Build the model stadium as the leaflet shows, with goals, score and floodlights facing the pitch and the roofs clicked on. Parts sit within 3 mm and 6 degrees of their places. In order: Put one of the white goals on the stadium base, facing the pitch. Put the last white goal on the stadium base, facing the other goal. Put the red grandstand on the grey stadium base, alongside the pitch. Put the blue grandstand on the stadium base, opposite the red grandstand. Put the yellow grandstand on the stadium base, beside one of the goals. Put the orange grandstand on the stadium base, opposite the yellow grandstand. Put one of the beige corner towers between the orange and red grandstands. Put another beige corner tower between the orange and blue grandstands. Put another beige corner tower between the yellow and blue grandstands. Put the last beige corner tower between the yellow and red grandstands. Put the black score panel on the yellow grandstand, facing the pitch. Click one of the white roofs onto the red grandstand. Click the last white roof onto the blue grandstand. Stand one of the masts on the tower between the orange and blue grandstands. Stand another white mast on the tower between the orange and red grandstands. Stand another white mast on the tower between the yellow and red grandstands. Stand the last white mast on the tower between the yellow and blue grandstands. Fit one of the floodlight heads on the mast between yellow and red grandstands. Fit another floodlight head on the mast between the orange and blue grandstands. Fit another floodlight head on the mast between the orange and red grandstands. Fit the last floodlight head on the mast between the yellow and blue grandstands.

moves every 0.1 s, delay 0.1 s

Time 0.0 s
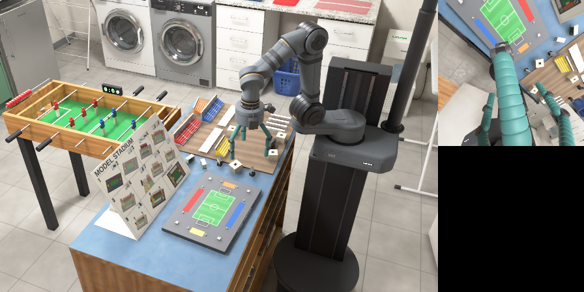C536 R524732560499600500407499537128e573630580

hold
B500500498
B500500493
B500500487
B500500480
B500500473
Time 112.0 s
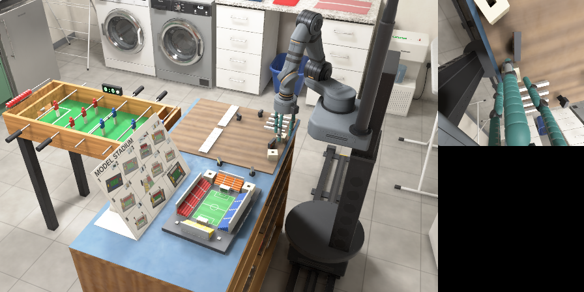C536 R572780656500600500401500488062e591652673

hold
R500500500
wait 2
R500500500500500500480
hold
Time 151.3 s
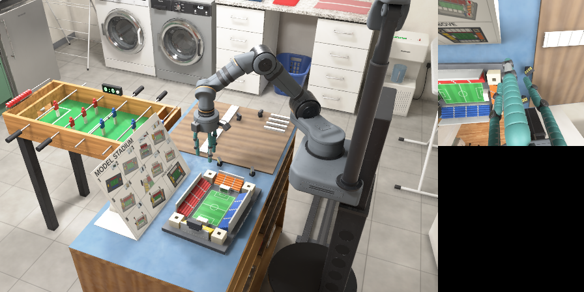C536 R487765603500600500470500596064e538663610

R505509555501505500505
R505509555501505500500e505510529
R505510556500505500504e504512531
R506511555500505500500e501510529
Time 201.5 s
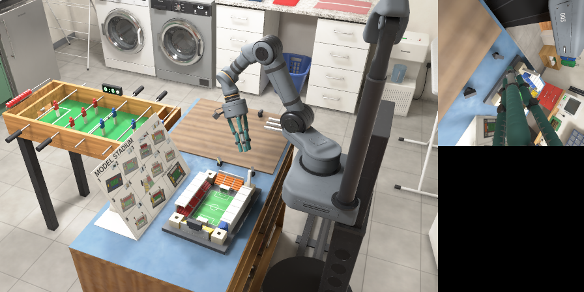C536 R527758602521584450586460469025e543655612

R520504549503505521500
R521505549505505520500
R521506549507504519500
R522506549509504518500
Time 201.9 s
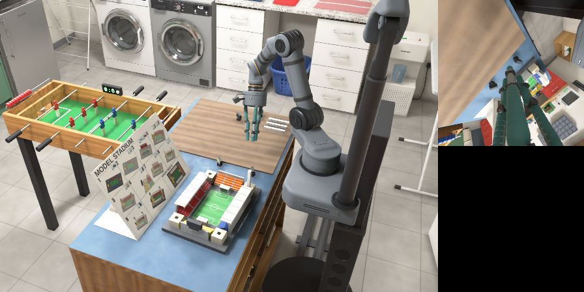C536 R536760623491588453592489461025e563653622

R523506549510504518500
R524506549512505517500
R525507548513505515500
R526507548514504514500
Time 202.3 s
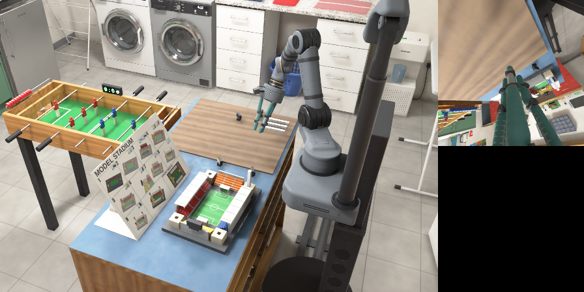C536 R546762644465588468588519456025e581653629

R527507548515504513500
R528508548516505512500e539508512
R528508547516505511500
R529508546517505510500
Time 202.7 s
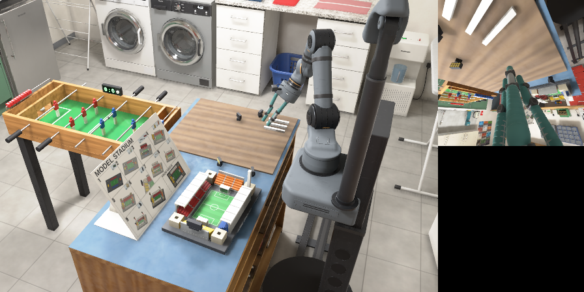C536 R558766665448585490579544458025e597656635

R529509546518505509500
R529510545518505508500
R529511544517505507500
R525512537514505505500
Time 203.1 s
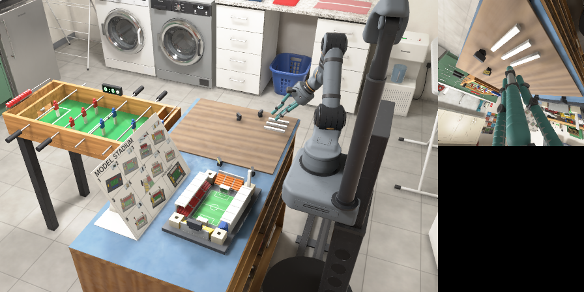C536 R571770684437577514570563467025e611662642

R518513528511504504500
R509511517507502502500
R503508508504501501500
R500504502
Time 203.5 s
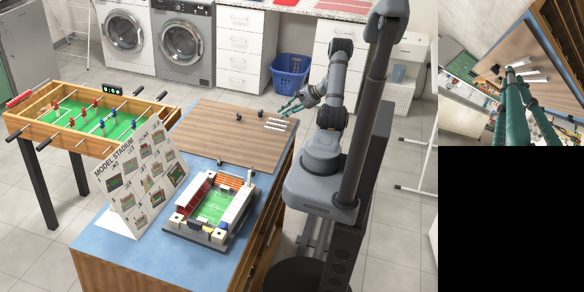C536 R579775694435571526566570473025e620670647

hold
hold
hold
hold
hold
